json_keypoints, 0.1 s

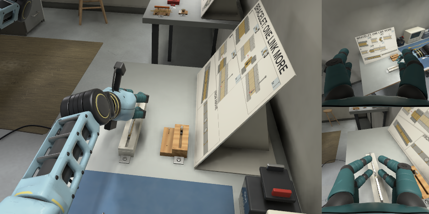R 475 66 89, 39 78 -49, 89 -45 0, 12, tips 19 -14 131, 19 14 131, -19 14 131, -19 -14 131. L 386 309 393, 84 -46 -30, -51 -85 -15, 112, tips 19 66 131, 19 -66 131, -19 -66 131, -19 66 131. Base. Camera 461 -543 527, 11 79 -60, 99 -11 3
{"right": {"points": [427.7, -27.2, 147.5, 460.9, 73.1, 88.5, 489.3, 58.7, 88.5], "thumb": [18.6, -14.4, 131.5], "index": [18.6, 13.6, 131.0], "middle": [-18.6, 13.7, 131.2], "ring": [-18.6, -14.0, 131.2]}, "left": {"points": [285.6, 364.0, 428.3, 352.6, 253.4, 383.2, 420.0, 364.9, 402.5], "thumb": [18.6, 66.1, 131.0], "index": [18.6, -66.2, 131.0], "middle": [-18.6, -66.2, 131.0], "ring": [-18.6, 66.2, 131.0]}, "base": [0.0, 0.0, 0.000]}

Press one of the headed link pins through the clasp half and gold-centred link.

{"right": {"points": [438.8, -44.9, 120.6, 458.3, 68.0, 81.6, 488.8, 58.2, 81.5], "thumb": [18.6, -14.5, 131.5], "index": [18.6, 13.8, 131.1], "middle": [-18.6, 13.7, 131.6], "ring": [-18.6, -14.4, 131.3]}, "left": {"points": [285.6, 363.7, 428.3, 352.8, 253.3, 383.1, 420.0, 364.8, 402.6]}}
